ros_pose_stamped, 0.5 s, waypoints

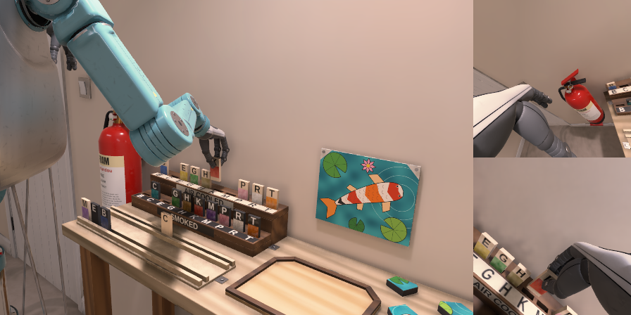R 418 -466 176, 15 -10 -98, 81 -56 19, 4, tips 15 37 124, 21 55 125, 4 57 125. L 409 -20 442, 0 0 -100, -100 0 0, 96, tips 15 12 123, 21 -106 124, 4 -106 125. Base. Camera -699 -619 489, 96 8 -26, 9 -100 3
right_pose: {position: {x: 0.4182, y: -0.4660, z: 0.1757}, orientation: {x: 0.882, y: 0.462, z: 0.044, w: 0.082}}
right_gripper: {position: 0.0041}
right_thumb: {thumb_x: 0.0149, thumb_y: 0.0367, thumb_z: 0.1242}
right_index: {index_x: 0.0214, index_y: 0.0550, index_z: 0.1252}
right_middle: {middle_x: 0.0038, middle_y: 0.0566, middle_z: 0.1249}
left_pose: {position: {x: 0.4094, y: -0.0200, z: 0.4423}, orientation: {x: 0.707, y: -0.707, z: 0.000, w: 0.000}}
left_gripper: {position: 0.0960}
left_thumb: {thumb_x: 0.0152, thumb_y: 0.0120, thumb_z: 0.1231}
left_index: {index_x: 0.0212, index_y: -0.1057, index_z: 0.1242}
left_middle: {middle_x: 0.0041, middle_y: -0.1062, middle_z: 0.1253}
base: {forward: 0.0000, left: 0.0000, turn_left: 0.000}

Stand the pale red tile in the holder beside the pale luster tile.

right_pose: {position: {x: 0.4225, y: -0.4732, z: 0.1537}, orientation: {x: 0.882, y: 0.462, z: 0.044, w: 0.082}}
right_gripper: {position: 0.0000}
right_thumb: {thumb_x: 0.0170, thumb_y: 0.0536, thumb_z: 0.1183}
right_index: {index_x: 0.0198, index_y: 0.0444, index_z: 0.1214}
right_middle: {middle_x: 0.0041, middle_y: 0.0519, middle_z: 0.1229}
left_pose: {position: {x: 0.4091, y: -0.0200, z: 0.4425}, orientation: {x: 0.707, y: -0.707, z: 0.000, w: 0.000}}
base: {forward: -0.0001, left: 0.0000, turn_left: 0.000}
